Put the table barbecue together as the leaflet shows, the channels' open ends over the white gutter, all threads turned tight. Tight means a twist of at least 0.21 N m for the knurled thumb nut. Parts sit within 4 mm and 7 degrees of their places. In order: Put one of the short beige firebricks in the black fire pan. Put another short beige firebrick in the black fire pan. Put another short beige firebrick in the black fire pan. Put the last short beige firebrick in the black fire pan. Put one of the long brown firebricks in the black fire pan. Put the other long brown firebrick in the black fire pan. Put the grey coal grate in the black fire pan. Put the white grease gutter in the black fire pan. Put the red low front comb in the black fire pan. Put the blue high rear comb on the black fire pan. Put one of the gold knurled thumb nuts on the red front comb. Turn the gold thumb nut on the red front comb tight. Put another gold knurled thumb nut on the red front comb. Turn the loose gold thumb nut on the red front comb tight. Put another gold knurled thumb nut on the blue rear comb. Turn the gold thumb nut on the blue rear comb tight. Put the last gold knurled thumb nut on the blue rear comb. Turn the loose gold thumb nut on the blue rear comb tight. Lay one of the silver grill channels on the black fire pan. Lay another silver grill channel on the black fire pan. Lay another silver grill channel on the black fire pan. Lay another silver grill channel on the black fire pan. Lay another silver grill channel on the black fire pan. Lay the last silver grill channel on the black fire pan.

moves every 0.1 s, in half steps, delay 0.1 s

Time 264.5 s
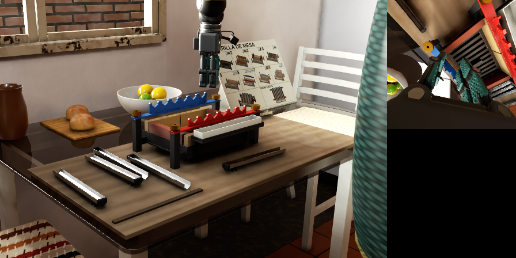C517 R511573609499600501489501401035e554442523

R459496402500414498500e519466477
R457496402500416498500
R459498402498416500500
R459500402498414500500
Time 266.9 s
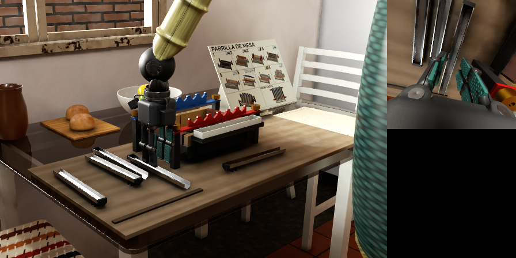C517 R478606529499600502574499567035e544448516

R500508500
R498518498
R498524498
R498526500
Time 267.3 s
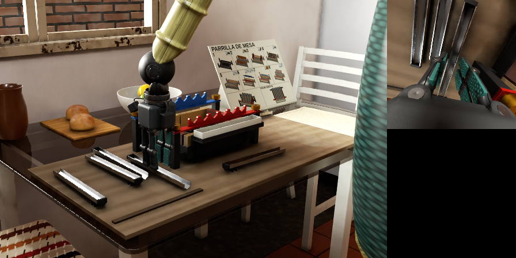C517 R478609529499600502574499568030e543449516

R500522500
R500514500
R500506500
hold
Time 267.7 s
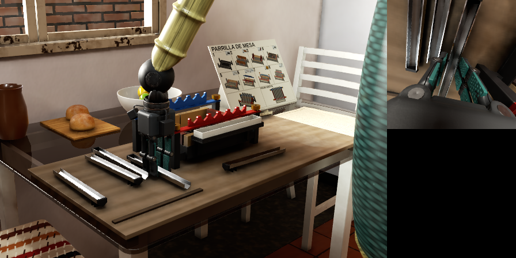C517 R478613529499600502574499568030e541452517

hold
R500500500500500500471
hold
hold
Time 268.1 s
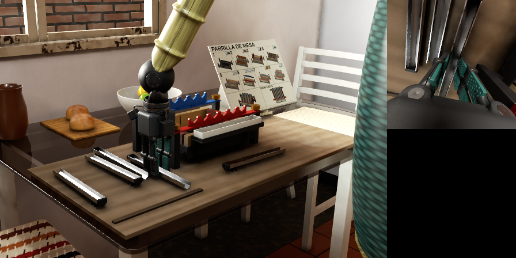C517 R478613529499600502574499568022e540453517

hold
hold
R500484500
R500462500
R502438504
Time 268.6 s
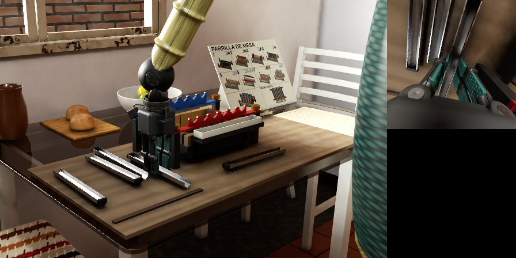C517 R478611529499600502574499568022e541452517

R504424508
R503412514
R505406516500500500500e558446503
R507404522e562448507
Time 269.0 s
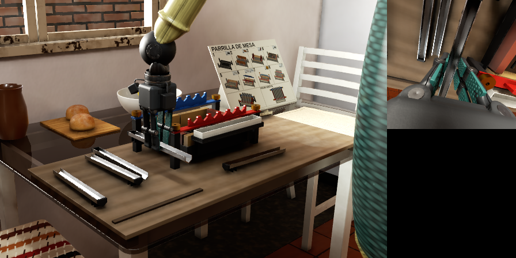C517 R478594532499600502574500568022e549442516

R509406530e560454507
R512426551500500500500e553470521
R518456575502500500500e546488536
R524478593502500502500
